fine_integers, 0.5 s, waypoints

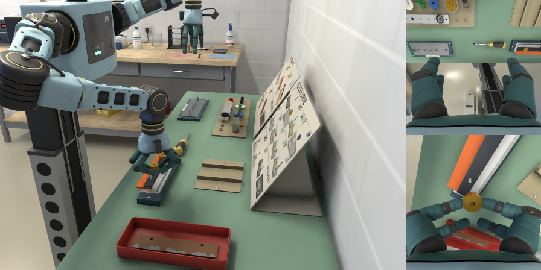R 366 -264 82, 0 0 -100, 85 53 0, 22, tips 19 -20 109, 19 18 110, -19 14 107, -19 -14 106. L 381 199 355, 0 0 -100, 0 -100 0, 112, tips 19 66 131, 19 -66 131, -19 -66 131, -19 66 131. Base. Camera 638 -1050 577, -16 90 -41, 98 18 0
36573,-26423,8188,15237,27453,9,2220,1855,-1996,10881,1857,1844,10950,-1857,1391,10655,-1857,-1413,10630,38098,19891,35488,-31415,-7,32,11170,1858,6610,13104,1857,-6606,13105,-1857,-6606,13105,-1857,6614,13101,0,0,0

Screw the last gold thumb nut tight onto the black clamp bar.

36054,-26033,6368,13424,28399,34,755,1855,-1603,10689,1857,1143,10553,-1857,1337,10637,-1857,-1478,10605,38095,19928,35482,-31414,-8,31,11170,1858,6610,13104,1857,-6606,13105,-1857,-6606,13105,-1857,6614,13101,-28,3,-2
